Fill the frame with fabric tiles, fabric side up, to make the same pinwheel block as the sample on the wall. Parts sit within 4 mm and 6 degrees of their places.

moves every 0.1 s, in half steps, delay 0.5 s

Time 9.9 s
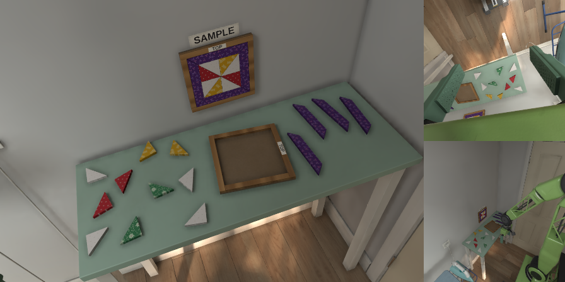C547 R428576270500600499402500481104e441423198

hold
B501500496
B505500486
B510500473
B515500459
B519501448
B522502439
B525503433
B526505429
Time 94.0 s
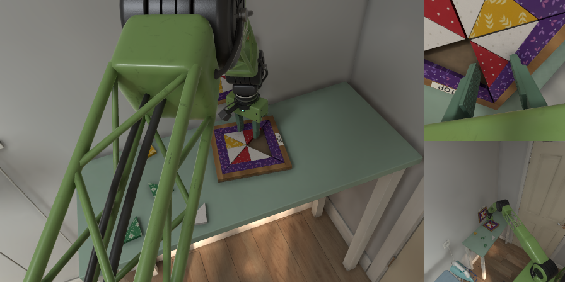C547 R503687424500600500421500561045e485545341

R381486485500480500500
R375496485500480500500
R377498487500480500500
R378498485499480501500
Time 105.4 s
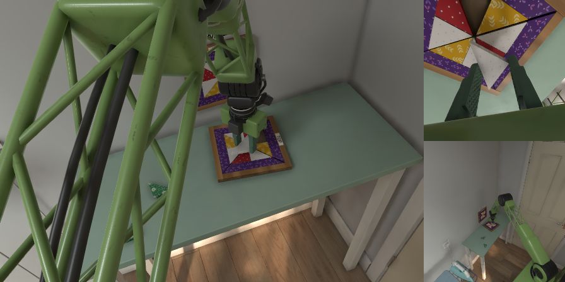C547 R504679406500600499579500438039e488529335

hold
hold
hold
hold
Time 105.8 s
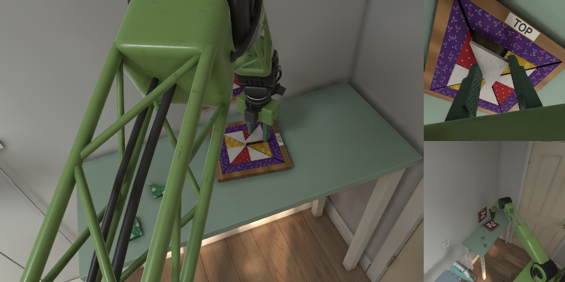C547 R511684417500600500579500439039e491540338

R497506500506500508500
R497508500512500514500
R500508500510500513500
R500506500506500508500
R503506500
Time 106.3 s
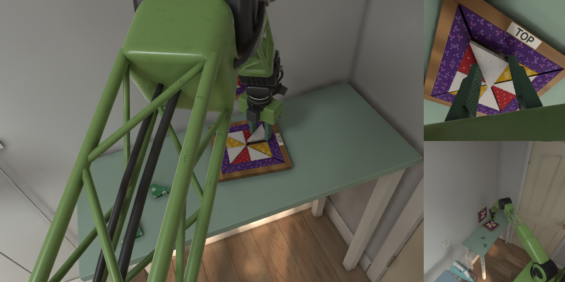C547 R512685417500600500579500439039e491540338

R506504497500500500500
R503504497493500490500
R501506499487500482500
R499506501490500485500
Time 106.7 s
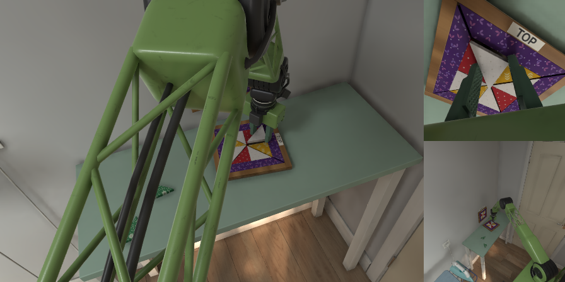C547 R511686417492599506579510439039e495540337

R497504500
R499500501
hold
hold
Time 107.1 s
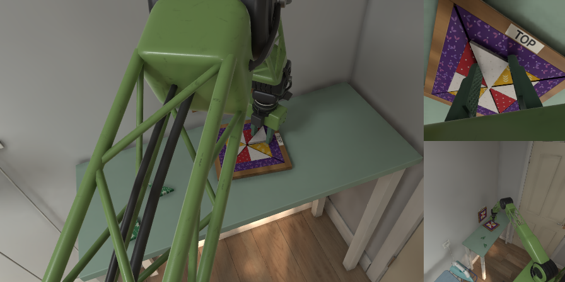C547 R512687417495600503579506439039e493542338

hold
R500500500500500500510
R500500500500500500505
hold
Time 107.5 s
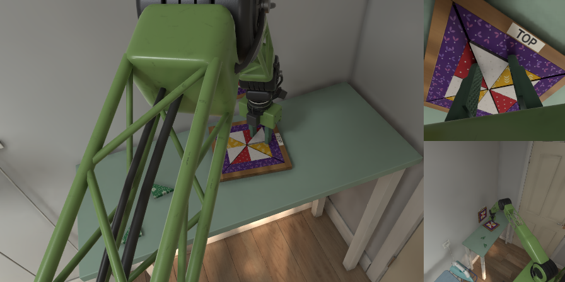C547 R512688417500600500579500439039e491542339

hold
R500498500
R500482500
R500464497500500500540
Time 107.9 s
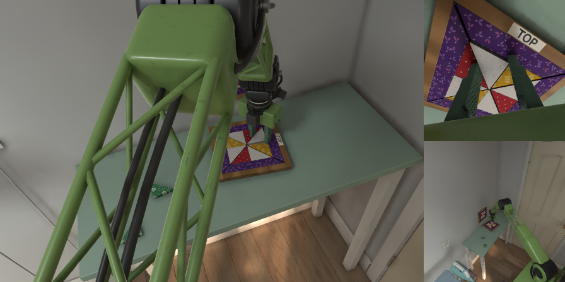C547 R512688417500600500579500439048e491542339

R495438485500500500540
R492420470500500500540
R488414449500500500540
R483424434499500501537
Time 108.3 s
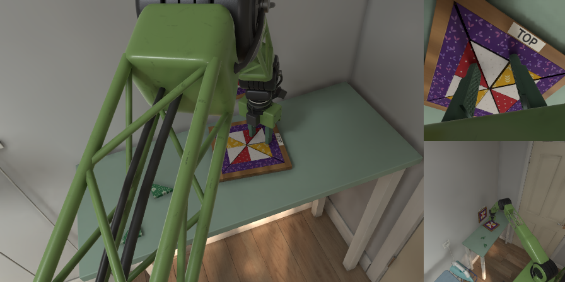C547 R512686417500600500579500439045e491541338

R482440430
R483456434
R488474452
R492486473
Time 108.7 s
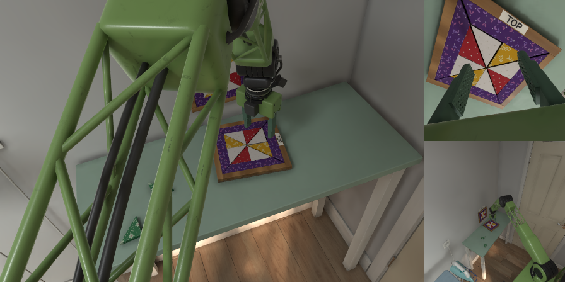C547 R510671410500600501579500439082e490525332

R497496489
hold
hold
hold
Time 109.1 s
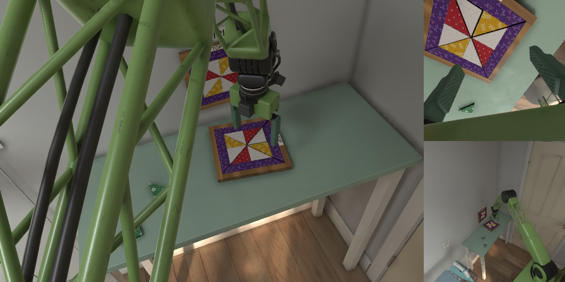C547 R507660397500600501579500439104e488509324

hold
hold
hold
hold
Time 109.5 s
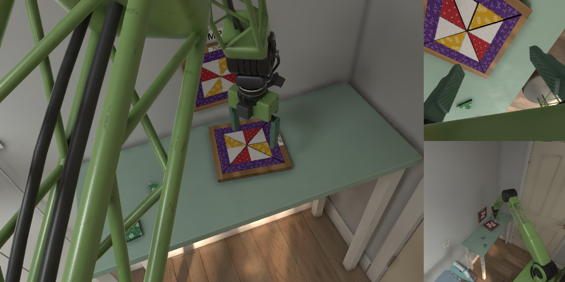C547 R506659395500600500579500439104e488508324

hold
hold
hold
hold
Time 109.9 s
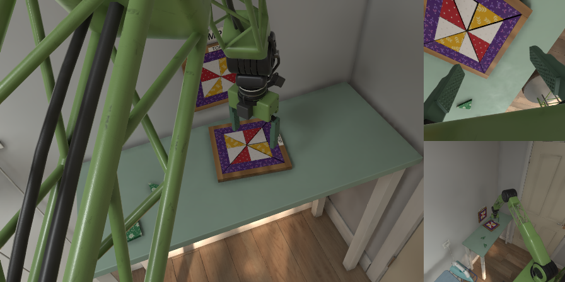C547 R506660395500600500579500439104e488508324

hold
hold
hold
hold
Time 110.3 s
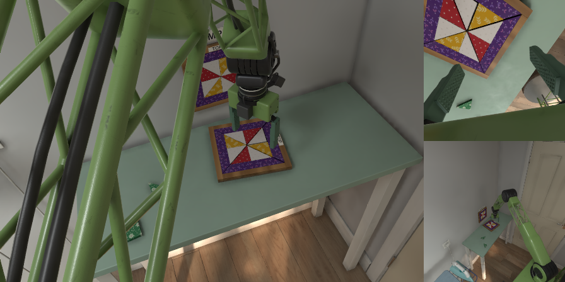C547 R506660395500600500579500439104e488508324

done
